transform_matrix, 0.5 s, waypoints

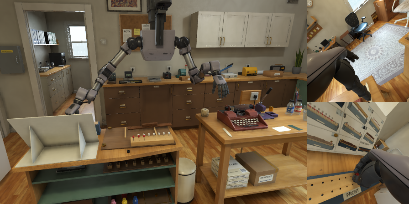R 398 -685 946, 0 -3 -100, 76 -65 2, 8, tips 16 35 124, 21 56 124, 5 61 125, -12 43 56, -28 40 51. L 488 350 1125, 0 0 -100, -100 0 0, 96, tips 15 12 123, 26 -105 124, 5 -106 125, -16 -106 122, -40 -102 103. Base. Camera 1685 -349 1478, -94 17 -30, 18 98 -1
right matrix: 0.649 0.761 0.002 0.398 0.761 -0.648 -0.034 -0.685 -0.025 0.024 -0.999 0.946; gripper: 0.008; thumb: 0.016 0.035 0.124; index: 0.021 0.056 0.124; middle: 0.005 0.061 0.125; ring: -0.012 0.043 0.056; little: -0.028 0.040 0.051
left matrix: 0.001 -1.000 0.002 0.488 -1.000 -0.001 -0.001 0.350 0.001 -0.002 -1.000 1.125; gripper: 0.096; thumb: 0.015 0.012 0.123; index: 0.026 -0.105 0.124; middle: 0.005 -0.106 0.125; ring: -0.016 -0.106 0.122; little: -0.040 -0.102 0.103
base: 0.000 0.000 0.000

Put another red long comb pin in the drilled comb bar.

right matrix: 0.649 0.761 0.001 0.413 0.761 -0.648 -0.033 -0.658 -0.024 0.022 -0.999 0.986; gripper: 0.017; thumb: 0.015 0.031 0.124; index: 0.022 0.062 0.125; middle: 0.005 0.063 0.126; ring: -0.012 0.041 0.063; little: -0.027 0.038 0.058
